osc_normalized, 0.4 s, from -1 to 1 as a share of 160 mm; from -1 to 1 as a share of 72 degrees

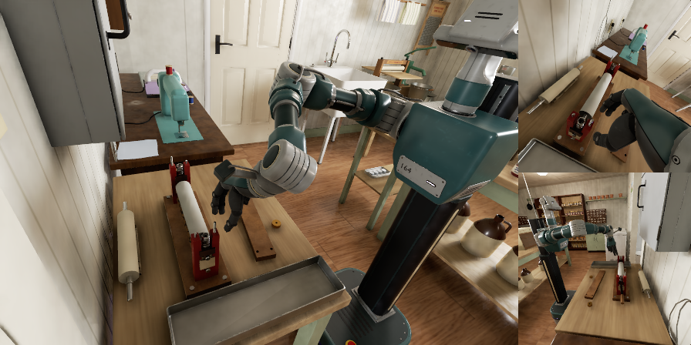R 622 -56 938, 27 0 -96, 4 -100 1, 40, tips 15 19 124, 24 74 125, 6 74 125, -10 40 66, -21 39 60. Base. Camera 765 342 1339, -40 -74 -55, -90 42 10

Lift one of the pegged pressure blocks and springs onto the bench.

[0.054, 0.034, -0.029, 0.007, -0.004, -0.030, 0.16, 0.000, 0.000, 0.000, 0.000, 0.000, 0.000, 0.000, 0.000, 0.000, 0.000, 0.000, 0.000, 0.000, 0.000, 0.000, 0.000, 0.000, 0.000]
